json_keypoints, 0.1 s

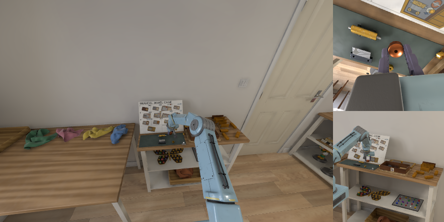R 767 78 853, 24 14 -96, 50 -86 0, 30. Base. Camera 29 176 1535, 85 -8 -52, -10 -100 0
{"arm": {"points": [737.7, 61.5, 968.2, 754.4, 99.9, 853.0, 779.7, 56.4, 853.2]}, "base": [0.0, 0.0, 0.000]}

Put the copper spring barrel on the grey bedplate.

{"arm": {"points": [739.7, 40.2, 999.3, 760.2, 73.5, 884.1, 779.2, 37.7, 884.3]}}
